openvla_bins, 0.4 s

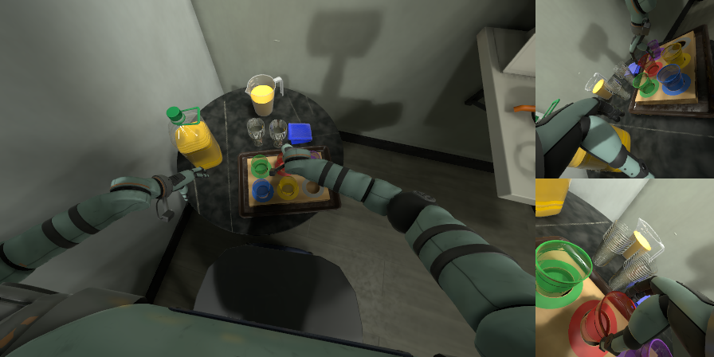R 73 -75 720, 6 34 94, -12 -93 35, 60, tips 13 3 105, 18 76 106, 3 76 105. L -238 27 595, 5 34 94, -56 79 -26, 81, tips 13 10 103, 18 -89 104, 3 -89 105. Base. Head 9 50. Camera 1158, -5 -34 -94

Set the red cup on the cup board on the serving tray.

128 129 131 128 128 128 204 128 120 128 128 135 128 128 132 128 128 128 128 128 128 128 255 128 128 128 128 128 128 128 128 128 128 128 128 128 128
